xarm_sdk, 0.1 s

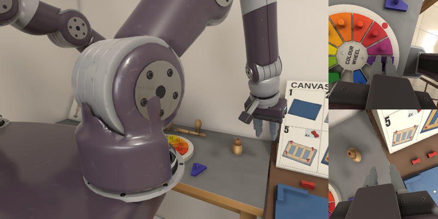R 489 -391 133, 40 -17 -90, -37 -93 1, 31. L 445 -34 43, -12 -45 -89, -99 4 11, 12. Base. Camera -139 -314 383, 89 36 -29, 37 -93 -2
right.set_servo_cartesian([488.6, -391.1, 133.3, 179.6, -25.9, -21.4])
right.set_gripper_position(284)
left.set_servo_cartesian([445.3, -33.9, 43.2, 172.7, -26.7, -88.8])
left.set_gripper_position(106)
base.move(0.0, 0.0, 0.0)

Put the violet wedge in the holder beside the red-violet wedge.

right.set_servo_cartesian([488.4, -391.2, 133.3, 179.5, -25.9, -21.3])
left.set_servo_cartesian([446.4, -34.2, 40.9, 176.1, -27.2, -90.3])
left.set_gripper_position(4)
